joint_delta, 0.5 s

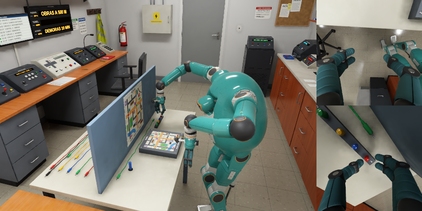R joints 55 83 -67 103 -95 68 -88, 403 -408 56, 1 0 -100, 52 -85 1, 26, tips 0 -22 145, 12 21 147, -12 21 147. L joints 73 87 -80 135 -97 72 -45, 303 285 118, -1 0 -100, -35 -94 0, 67, tips 0 43 145, 12 -42 147, -12 -42 147. Torso joints 487. Base. Camera 536 1251 910, -6 -90 -43, -100 8 -1

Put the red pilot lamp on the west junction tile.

R480485490505473477519481t500509500i500489500m500489500 L500500500500500500500501t500500500i500499500m500499500 B500500500
